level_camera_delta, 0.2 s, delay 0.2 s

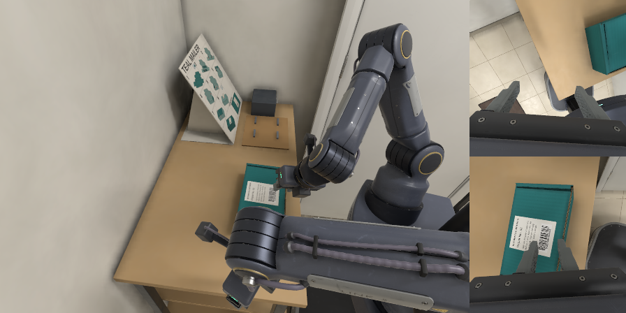R 139 554 444, -25 88 41, 97 23 10, 31. L 34 508 182, 2 99 17, 56 -15 81, 90. Base. Camera 680, 0 70 72, 100 0 0

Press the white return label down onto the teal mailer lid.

R487504510475450470500 L500500500500500500500 B500500500
